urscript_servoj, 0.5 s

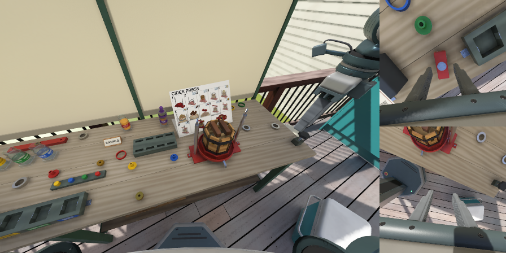R joints 121 72 -93 126 113 -104 -153, 416 -379 376, 0 0 -100, 50 -87 0, 49. L joints 101 101 -128 45 -72 70 -67, 167 952 58, 0 0 -100, -16 -99 0, 55. Torso joints 739. Base. Head -1 46. Camera 132 0 665, 69 -1 -72, -2 -100 0
servoj([2.1051, 1.2502, -1.6298, 2.1979, 1.9783, -1.8238, -2.6663]) # right
rq_move(157) # right
servoj([1.7703, 1.7563, -2.2280, 0.7922, -1.2594, 1.2227, -1.1720]) # left
rq_move(145) # left
set_torso([0.739])
set_base([0.000, 0.000, 0.0000])
set_head([-0.0192, 0.8036])

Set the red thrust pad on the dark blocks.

servoj([2.1074, 1.2502, -1.6286, 2.1972, 1.9807, -1.8261, -2.6663]) # right
servoj([1.7043, 1.6503, -2.5365, 0.7037, -0.8785, 1.0633, -1.2817]) # left
set_torso([0.737])
set_base([0.000, 0.000, 0.0001])
